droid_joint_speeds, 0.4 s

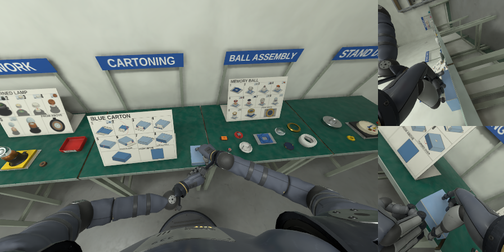R joints 16 42 -57 111 7 -47 42, 447 -113 39, 13 7 -99, 89 44 15, 69, tips 15 -12 123, 15 100 125, 6 43 75, -10 40 66, -21 39 60. L joints 25 24 -93 94 -75 -32 38, 389 -85 33, 91 -22 -35, 19 97 -13, 0, tips 21 -44 80, 18 -46 124, 6 -43 75, -10 -40 66, -22 -39 60. Torso joints 806. Base. Head -6 50. Camera 125 -8 713, 64 -7 -77, -10 -99 0

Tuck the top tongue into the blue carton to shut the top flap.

[0.05, 0.09, 0.03, 0.26, 0.09, -0.21, 0.01, 0.33, 0.000, 0.000, 0.000, 0.000, 0.000, 0.000, 0.000, 0.000, 0.000, 0.000, 0.000, 0.000, 0.000, 0.000, 0.000, -0.20, 0.13, -0.09, 0.25, -0.08, -0.18, -0.16, 1.00, 0.000, 0.000, 0.000, 0.000, 0.000, 0.000, 0.000, 0.000, 0.000, 0.000, 0.000, 0.000, 0.000, 0.000, 0.000, 0.000, 0.000, 0.000, 0.000, 0.00, 0.00]
